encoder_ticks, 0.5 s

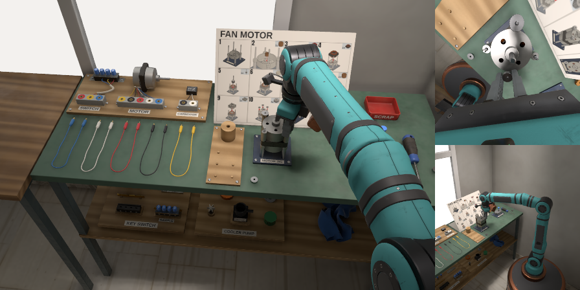R joints -37 -3 104 0 79 127, 512 339 131, 0 0 -100, 100 0 0, 20. Camera -212 151 882, 58 33 -75, 49 -87 -1
1628,2014,3230,2048,2943,3493,20

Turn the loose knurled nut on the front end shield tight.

1628,2015,3228,2050,2946,3027,30
